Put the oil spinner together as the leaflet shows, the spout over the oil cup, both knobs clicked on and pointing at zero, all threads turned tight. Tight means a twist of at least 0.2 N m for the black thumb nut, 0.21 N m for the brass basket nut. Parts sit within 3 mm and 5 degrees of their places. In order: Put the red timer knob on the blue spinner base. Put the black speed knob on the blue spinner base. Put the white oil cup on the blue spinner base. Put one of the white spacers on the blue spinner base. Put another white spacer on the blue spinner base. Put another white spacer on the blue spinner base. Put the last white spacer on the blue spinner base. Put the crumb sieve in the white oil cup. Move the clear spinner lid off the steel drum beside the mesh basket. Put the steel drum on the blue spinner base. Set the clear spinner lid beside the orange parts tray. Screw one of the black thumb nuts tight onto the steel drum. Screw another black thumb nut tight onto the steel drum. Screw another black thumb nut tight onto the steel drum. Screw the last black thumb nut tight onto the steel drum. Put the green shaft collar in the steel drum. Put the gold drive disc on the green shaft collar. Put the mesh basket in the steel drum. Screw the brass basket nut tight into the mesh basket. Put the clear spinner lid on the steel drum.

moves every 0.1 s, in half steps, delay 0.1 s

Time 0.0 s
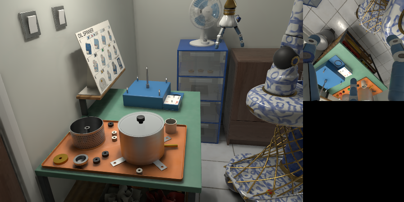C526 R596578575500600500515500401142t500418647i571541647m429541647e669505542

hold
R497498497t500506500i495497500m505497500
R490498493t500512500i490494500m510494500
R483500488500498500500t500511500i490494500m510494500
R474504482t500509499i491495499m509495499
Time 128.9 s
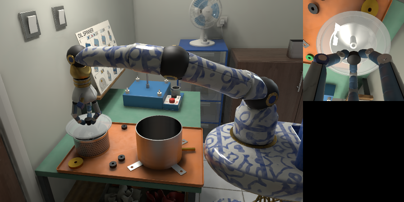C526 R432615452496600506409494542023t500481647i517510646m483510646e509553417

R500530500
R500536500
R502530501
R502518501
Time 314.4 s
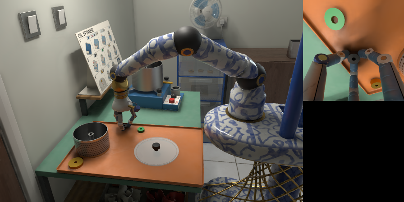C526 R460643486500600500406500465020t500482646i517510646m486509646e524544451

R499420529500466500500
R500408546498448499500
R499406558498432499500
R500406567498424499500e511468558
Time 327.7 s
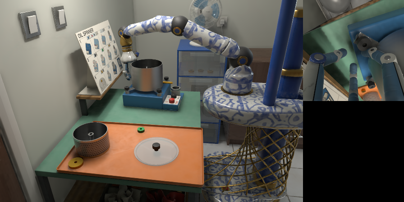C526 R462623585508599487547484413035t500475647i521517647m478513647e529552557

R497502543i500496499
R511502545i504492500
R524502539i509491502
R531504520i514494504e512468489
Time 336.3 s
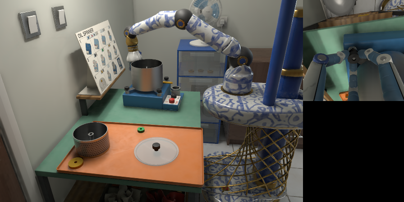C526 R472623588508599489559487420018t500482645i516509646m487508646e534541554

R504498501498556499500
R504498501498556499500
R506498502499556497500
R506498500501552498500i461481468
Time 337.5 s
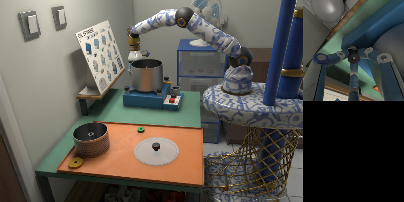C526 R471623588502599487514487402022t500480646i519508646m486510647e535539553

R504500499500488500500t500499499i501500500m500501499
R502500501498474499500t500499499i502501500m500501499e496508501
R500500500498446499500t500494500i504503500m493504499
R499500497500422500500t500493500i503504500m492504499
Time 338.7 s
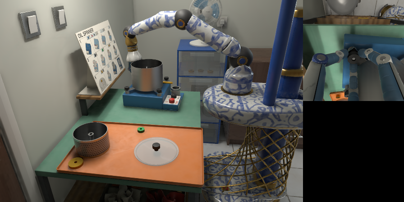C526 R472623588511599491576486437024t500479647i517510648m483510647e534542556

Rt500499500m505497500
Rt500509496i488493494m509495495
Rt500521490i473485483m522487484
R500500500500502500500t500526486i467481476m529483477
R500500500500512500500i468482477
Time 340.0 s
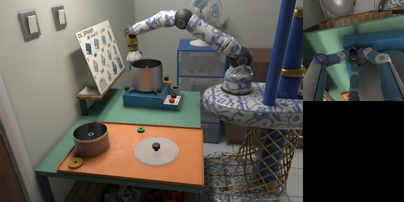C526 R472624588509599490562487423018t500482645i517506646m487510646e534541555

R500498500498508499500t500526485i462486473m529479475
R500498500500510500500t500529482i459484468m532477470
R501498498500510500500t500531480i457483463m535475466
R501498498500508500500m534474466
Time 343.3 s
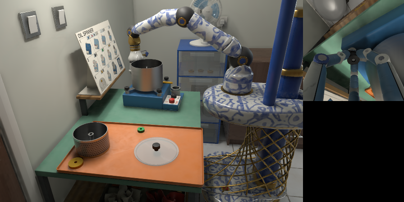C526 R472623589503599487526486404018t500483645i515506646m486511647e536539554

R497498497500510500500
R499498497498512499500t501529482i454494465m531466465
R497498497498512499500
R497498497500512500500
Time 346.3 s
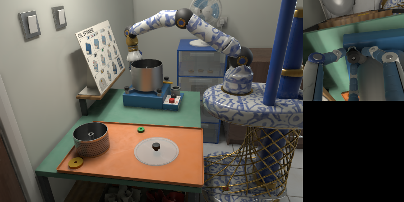C526 R472623588510599491572486432037t500474646i524514646m477514646e535541556

R500498500500484500500i496498500
Rt500505500m504498500
Rt500505500i497498500m504498500
R500500500t500505500i497498500m504498500
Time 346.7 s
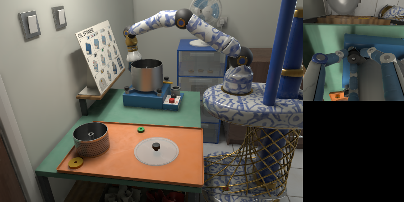C526 R472623588511599492577486438027t500480647i521512646m482511646e535541556

Rt500499500i497498500m504498500
Ri496498500m504497500
Rm499500500
Ri499499501m499500500
Rt500514494i485492492m516491491
Rt500524488i474485482m529484481
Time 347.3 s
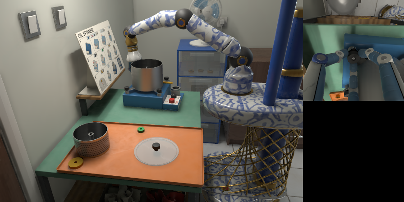C526 R472623588511599491577486437024t500479647i517510647m483510647e535541556

R500500500500502500500t500521489i475486483m526485482
R500500500500514500500t500523487i473484480m528482479
R500498500500524500500i473483480
R502498501498522499500t500522488
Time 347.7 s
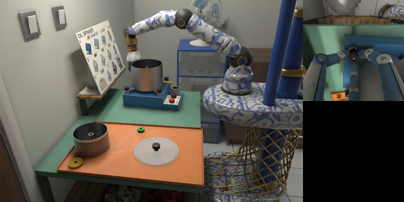C526 R472623588510599491573487432019t500482645i516509646m487510646e535541556

R502498501498514499500t500525485i469483476m529479475
R502498501501510498500t500528483i465482472m531477472
R502498501501510498500t500531480i462481467m533475467
R502498501500510500500m533474467
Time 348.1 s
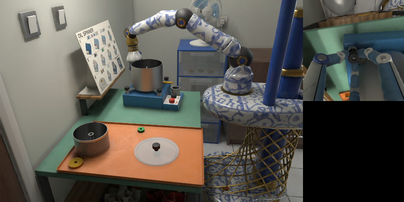C526 R472623588509599490565486425018t500482645i517507646m489511645e535541556

R501498503500510500500m532474468
R501498503500508500500i461482467m531473467
R501498503498508499500
R504498501498510499500
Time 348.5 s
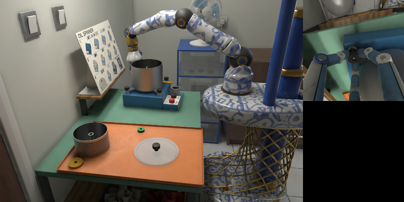C526 R472623588508599490561487422018t500482645i517507646m490511645e535541556

R504498501500510500500i460483467m530471468
R503498503500510500500
R503498503501510498500
R503498503499510497500t501531480i460485468m529470468
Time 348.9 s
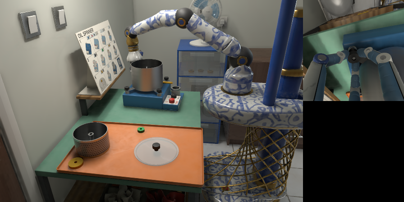C526 R471623588507599489556487418019t500482645i518506646m490511645e535541556

R503498503498512499500
R503498503500512500500
R504498501500510500500t501530480i458487468
R506498502500510500500t501530480m532478469
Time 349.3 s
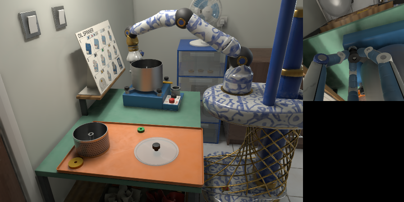C526 R471623588507599488551487415018t500483645i519506646m487505645e535541556

R506498502500512500500
R506498502501512498500
R506498502499512497500t501530480i457487467m532478469
R506498502499512497500t501530480i457488467
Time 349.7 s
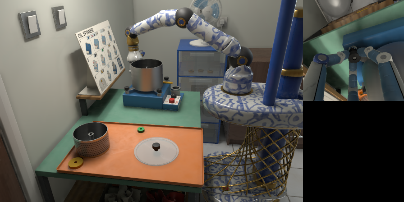C526 R471623588506599488546487412018t500483645i519506646m488505645e535541556

R506498502500512500500t501530481
R508498502500512500500t501529481i456489467
R508498500500512500500t502529481
R506498500501512498500t502529481m532479470
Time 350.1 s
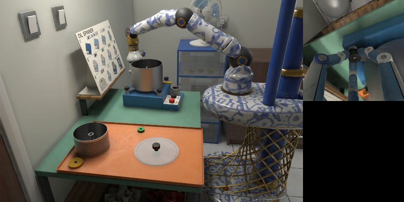C526 R471623588505599487540486410018t500483645i519507646m487505645e535540556

R506498500501512498500t502529481
R506498500500510500500t502529481
R506498500500510500500t502529481m533479469
Rt502529481i456489466
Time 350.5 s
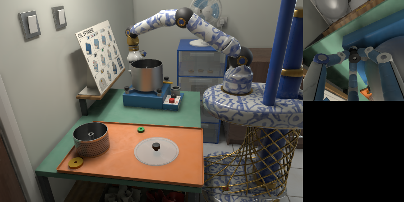C526 R471623588504599487535487407018t500483645i519507646m488506645e535540555

Rt502529481
Rt502529481
Rt502529481
Rt502522487i463488474m526483479
R506498500498498499500t501508496i486496494m510493494
R506498500498492499500t500499500i500500501m500500501
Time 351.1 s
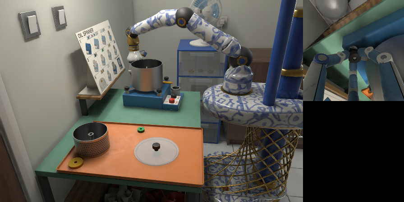C526 R471623588504599487534487407018t500483645i519507646m488506645e535540556

Rt500499500i500501500m499501500
Rt500499500i501502500m499501500
Rt500499500i502502500m500501499
Rt500496500i504504500m496504499
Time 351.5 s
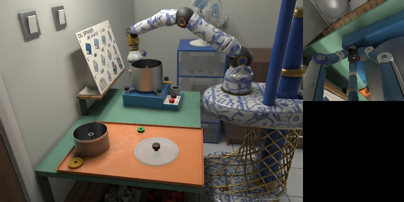C526 R472623588505599487537486408024t500480646i521508646m484507646e536540556

Rt500494500i502504500m493506500
Rt500493500m492507500
R500496500t500496501i500503500m495504501
R500476500i502503500m497502501
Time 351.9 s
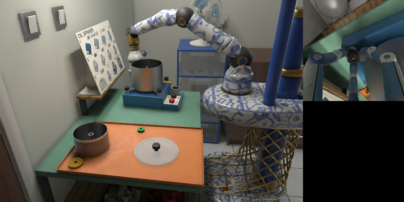C526 R472623588505599487537486408037t500473646i523512646m478513646e536540556

R500452500
R500422500
R501398498
R499386496
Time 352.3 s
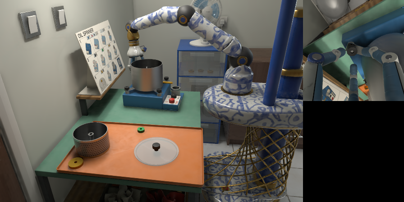C526 R472611588505599487537486408040t500472647i525514646m476514647e539536556

R498388487
R493408462503498499500
R488430431e503490465
R482454402502496501500e504486447
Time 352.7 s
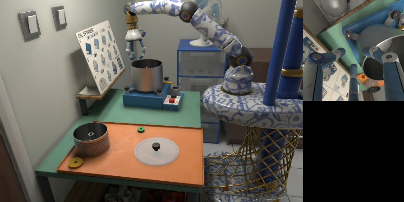C526 R471590583505599488537487408040t500472647i525514646m476514647e540533553

R483476386504496501500
R486494376504496501500
R491508374504496501500
R495516375503496503500
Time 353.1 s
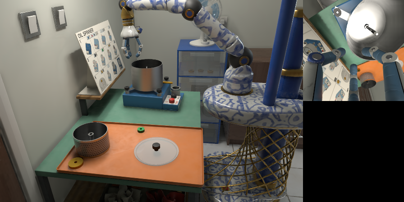C526 R467586558504600491540490409040t500472647i525514646m476514647e543529540

R501522375503496503500
R505528376501496503500
R509532377504496501500e517494440
R514536381504496501500e519496439
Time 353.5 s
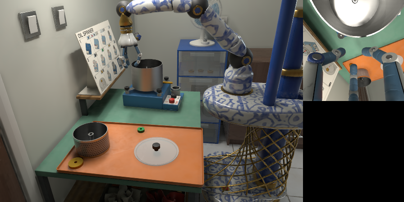C526 R467591532503600494543493410040t500472647i525514646m476514647e547526527

R518540382503496503500e520498443
R521546387
R524552388502496501500
R529560394504496501500
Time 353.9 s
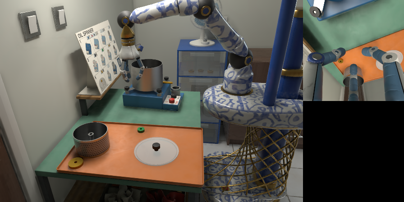C526 R471600508502600497545496411040t500472647i525514646m476514647e550526516

R531568401
R530580411501498503500
R526590422501496503500
R523596440e495530455
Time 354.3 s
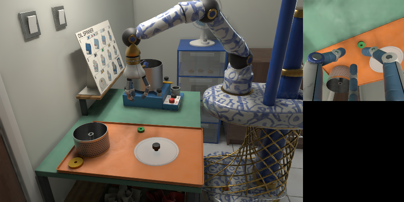C526 R477616487501600499547499412040t500472647i525514646m476514647e551530506

R518598457
R510584476502500501500
R505562491
R503532499
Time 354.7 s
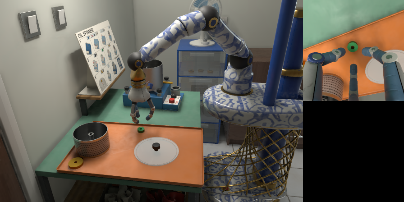C526 R480635479501600501548500412040t500472647i525514646m476514647e549537500

R500510500
R500500500
hold
R499502502
R497516503
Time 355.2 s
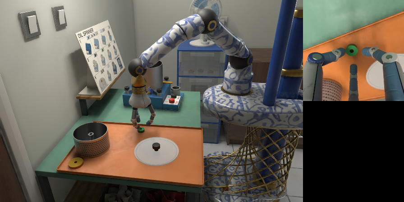C526 R480638479500600500548500412040t500472647i525514646m476514647e548537500

R492532504t500503500i498499500m503498500
R495538503t500505500i496498500m505497500
R497532501497500501500t500505500
R500518500t500505500i496498500m505497500
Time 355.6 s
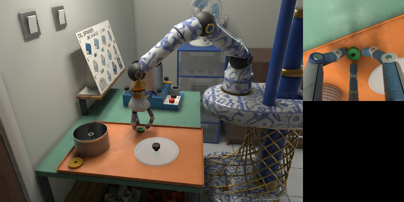C526 R479644479500600500548500412034t500476647i523513646m479512647e546541499

R500506500t500505500i496498500m505497500
Rt500505500i496498500m505497500
Rt500501500i499500500m501499500
Rt500505497i494497497m507496496
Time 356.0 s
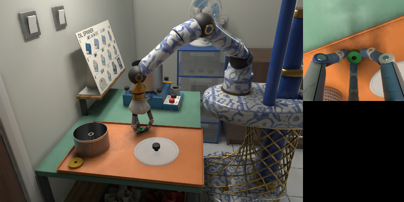C526 R479645480499600499548500412027t500479647i520512647m482511648e546541499

Rt500509496i489493495m512493494
R502498501t500512495i486492493m515491492
R501480503t500509496i489493495m512493494
R499458504t500507497i491494496m509495496
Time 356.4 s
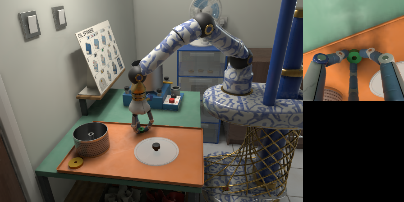C526 R479645480500600500548500412025t500480646i519511646m483510646e546540500

R497432510
R493412515e521466513
R491398529500502500500i490494495m510495495
R489394541t500509496i488493494m512494494
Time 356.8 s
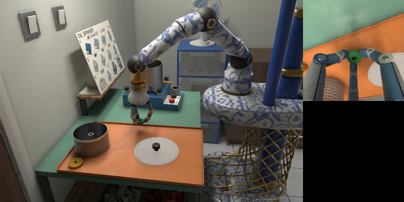C526 R478630482499600499548500412025t500480646i520511646m483510647e550532503

R486396558503504499500t500510496i487493494m513493494
R484402571503506499500i486492493m514493493
R483414581501506498500
R486422592501506498500
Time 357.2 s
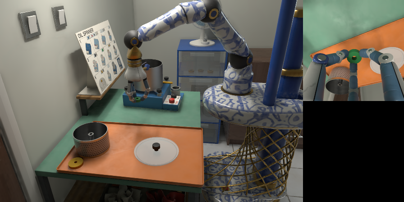C526 R475608495499600500545500410025t500480646i519511646m483510646e553525512

R489434601501508498500
R496442606500508500500e509480538
R503450610500508500500e511480537
R509458612502508501500e511482539
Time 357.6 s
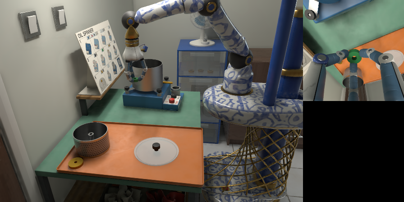C526 R474595516499600499540500408024t500480646i519511646m483510646e555521521

R514466615503508499500e514480542
R522470616501508498500e517480541
R531476615500508500500e522480538
R536480612500508500500
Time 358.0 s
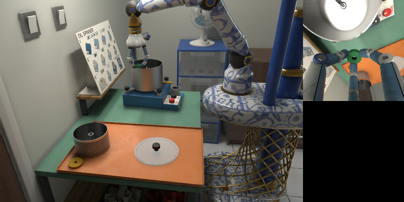C526 R478588541500600499534499406024t500480646i519511646m483510646e559516530

R537484597503508499500
R534490580503506499500
R524502550
R513512525
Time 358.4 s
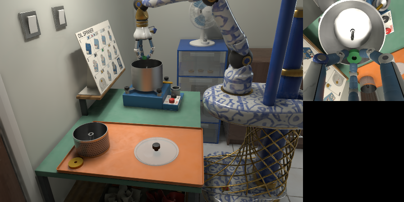C526 R486585560499600500529500404024t500480646i519511646m483510646e563514535

R505510510
hold
R500500500500502500500
hold
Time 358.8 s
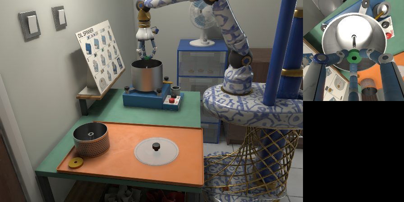C526 R487587562500600500529500404024t500480646i519511646m483510646e563514536

hold
R500512500
R500526500
R500536500
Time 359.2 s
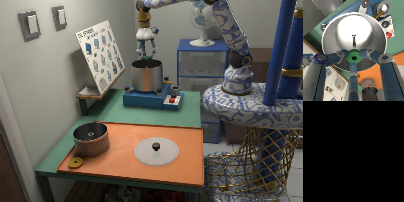C526 R487589562500600500529500404024t500480646i519511646m483510646e562514536

R501538498
R501538498m514494493
R500538500
R500534500
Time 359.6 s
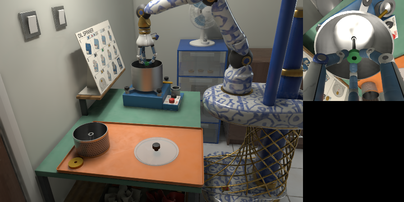C526 R487597561500600500529500404024t500480646i519511646m483510646e561515535

R500526500
R500514500
hold
hold
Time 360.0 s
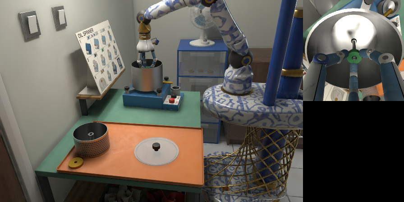C526 R487602561500600500529500404024t500480646i519511646m484510646e560515535

hold
R500514500
R500532500e490506493
R500548500e484510491
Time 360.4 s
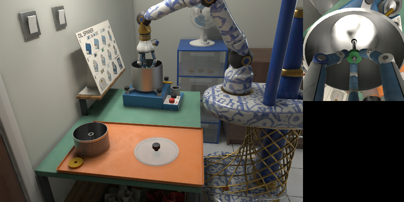C526 R487605561500600500529500404024t500480646i519511646m484510646e559516535

R500558500
R500562500
R502558501
R502544501
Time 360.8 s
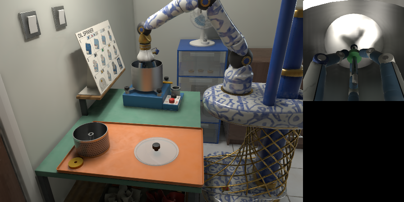C526 R487617561500600500529500404024t500480646i519511646m484510646e554519534

R500532500t500508497i489494496m510496496
R500516500t500503499i496498499m503498499
Rt500499500i501500500m499500500
Rt500499500i501500500m499500500
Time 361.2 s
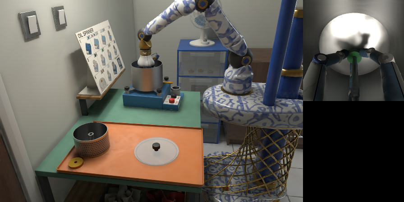C526 R487622561500600500529500404027t500479647i520511647m483510647e553520535

Rt500498500i501501500m499501500
Rt500498499i502501499m498501499
Rt500494499i504503499m495503499
Rt500495500m495503500
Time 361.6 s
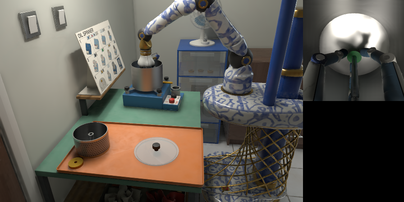C526 R487622561500600500529500404032t500476646i523513646m480512646e553520535

Ri502501500
Ri500500501
Rt500499500
Rm499500500
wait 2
R500476500
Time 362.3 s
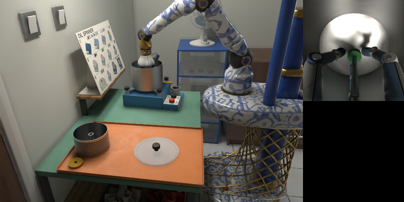C526 R487621561500600500529500404039t500472646i524514647m476514646e553520535

R500446500t500497500i502502500m497502500
R500414500t500491500i507504500m492505500
R499394497t500489500i510506500m490506500
R493384489500506500500e529482494
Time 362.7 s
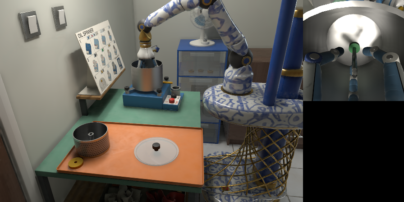C526 R487605561499600500529500404054t500464646i530517647m470517647e559516535

R485390474497516501500e520488490
R468414448494532505500e507498483
R454440425493546508500
R442470402491558510500
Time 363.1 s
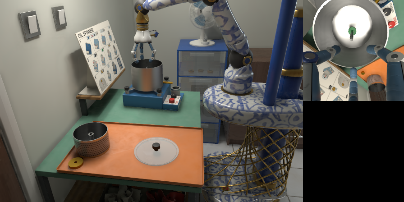C526 R480586552495600498507498400063t500461646i534520647m466520647e561515532

R435492392488564511500
R433514391484566510500
R437532394482564509500
R441554402483560507500e469534453
